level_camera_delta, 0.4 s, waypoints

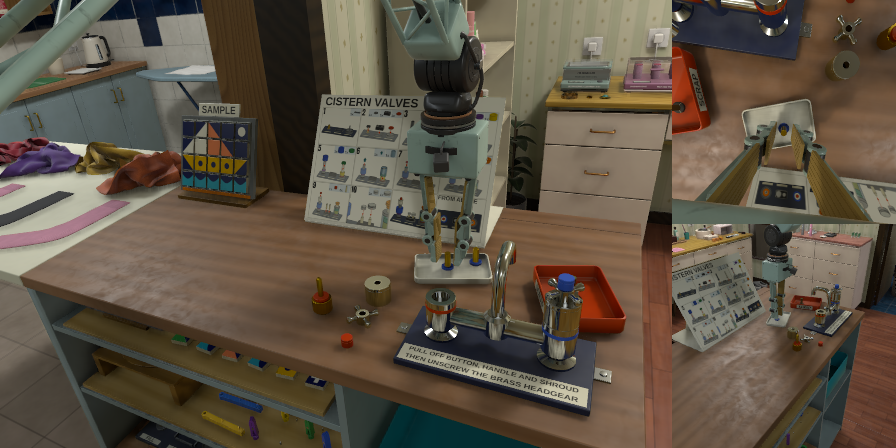R 161 493 815, 0 100 0, -89 0 46, 31. Camera 1399, -5 46 89, 99 10 0

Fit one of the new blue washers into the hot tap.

R500500500501500499469
